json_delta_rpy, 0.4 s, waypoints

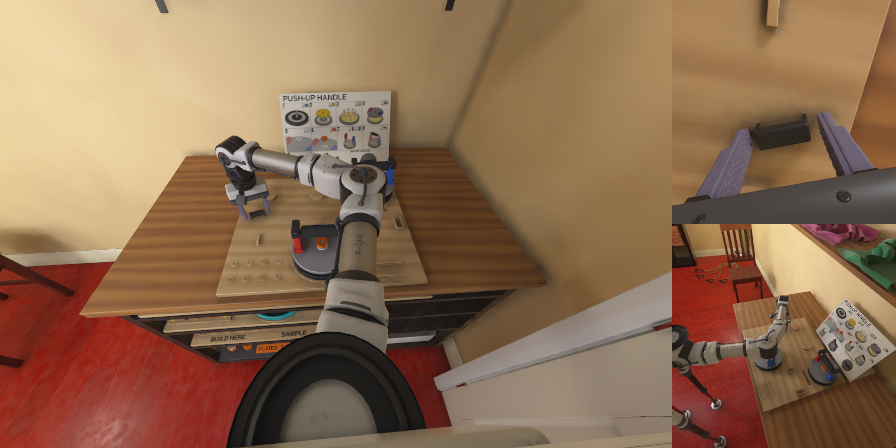R 786 221 34, 0 0 -100, -34 94 0, 62. Base. Head -4 49. Camera 248 -6 568, 66 -5 -75, -7 -100 0

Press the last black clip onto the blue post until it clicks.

{"arm": {"position": {"x": 0.0, "y": -0.9, "z": -5.3}, "rotation": {"roll": 0.1, "pitch": 0.0, "yaw": 0.0}, "grip": 0.33}, "base": {"forward": 0.1, "left": 0.0, "turn_left": 0.0}}
